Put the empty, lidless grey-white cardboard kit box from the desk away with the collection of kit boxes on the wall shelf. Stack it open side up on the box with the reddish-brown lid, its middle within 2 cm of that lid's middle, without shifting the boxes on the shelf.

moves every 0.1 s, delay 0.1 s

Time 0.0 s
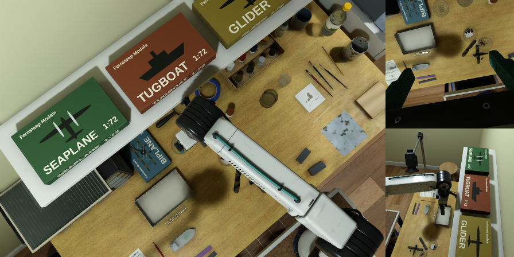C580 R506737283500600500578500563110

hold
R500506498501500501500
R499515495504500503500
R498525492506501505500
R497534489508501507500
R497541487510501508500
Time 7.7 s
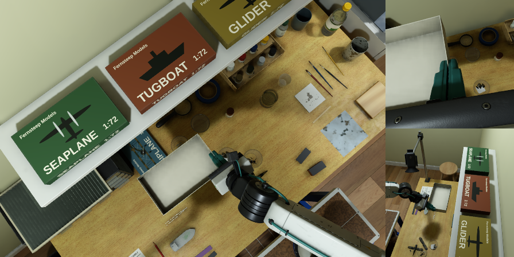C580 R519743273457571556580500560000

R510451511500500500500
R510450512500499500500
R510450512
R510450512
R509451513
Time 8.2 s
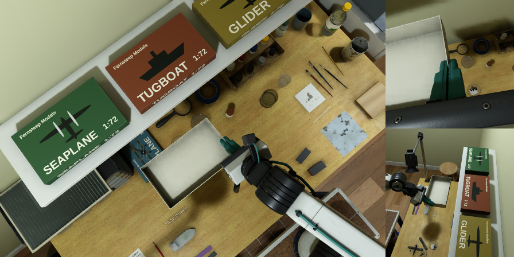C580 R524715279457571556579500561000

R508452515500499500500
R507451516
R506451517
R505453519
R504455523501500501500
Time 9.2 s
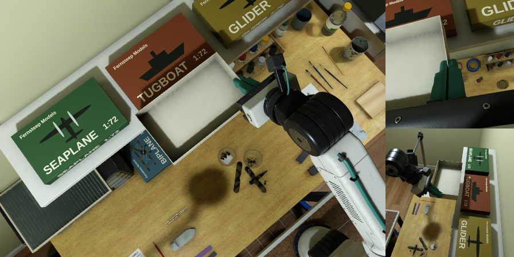C580 R525671308456571555578500562000

R476502545
R475506542
R476507536
R480507528
R485505519
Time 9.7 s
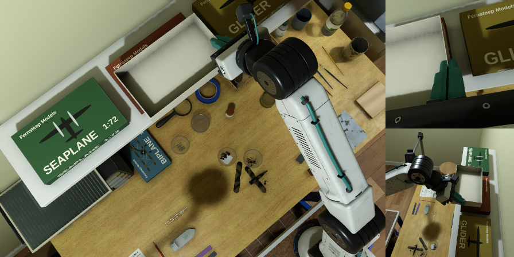C580 R513673329456571555578500562000

R492502509
hold
R500499500
hold
hold
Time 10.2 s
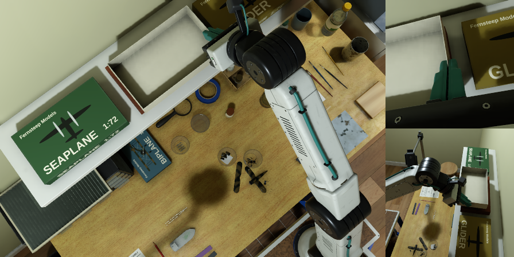C580 R511674332456571555578500562000

R497502502
R493505504
R491509506
R492509505
R494510504
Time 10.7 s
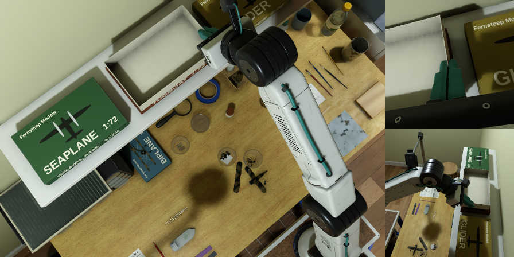C580 R508677334456571555578500562000

R497508502
hold
hold
R501500500
hold
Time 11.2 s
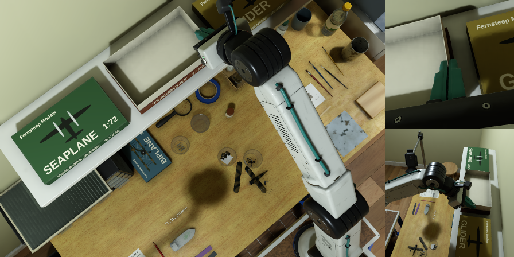C580 R507679334456571555578500562000

hold
R499500500500500500540
R500500500500500500540
R500500499500500500540
R500500499500500500540
R500500500500500500511
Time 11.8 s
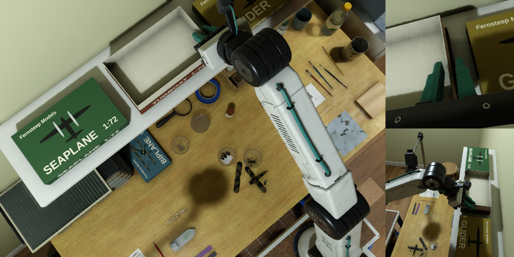C580 R507679334456571555578500562041

hold
R500499500
R502492497
R506483492
R511477486
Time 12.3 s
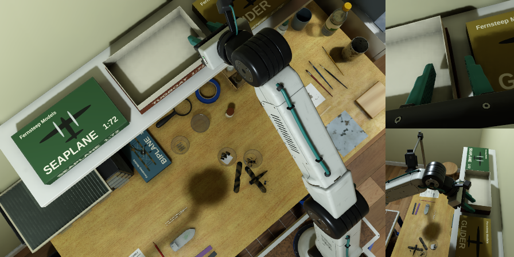C580 R508677333456571555578500562044

R515476481
R520481475
R525487469
R527490467
R525494469
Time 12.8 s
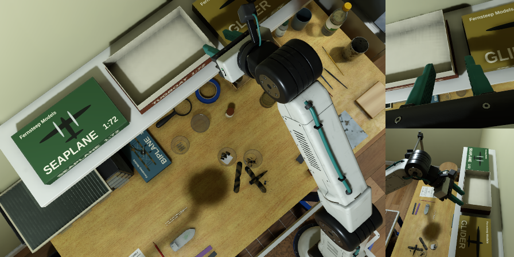C580 R518667320456570555578500562044

R520496475
R515496481
R507499491
hold
hold
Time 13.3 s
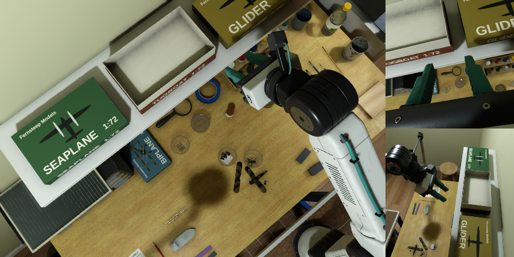C580 R526665310456570555578500562044

hold
hold
hold
hold
hold
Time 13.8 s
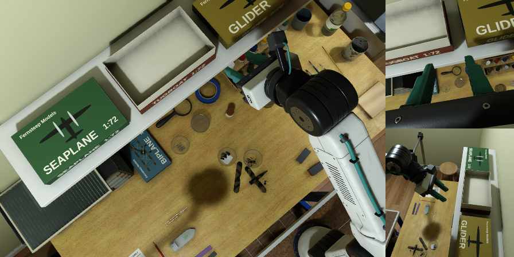C580 R526665310456571555578500562044

hold
hold
hold
hold
hold
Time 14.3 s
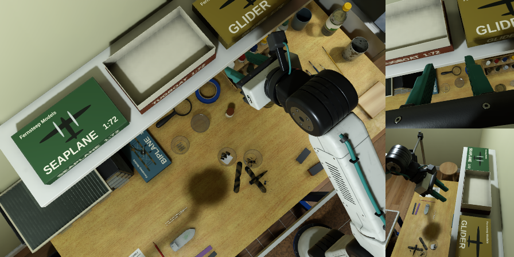C580 R526665310456571555578500562044

done
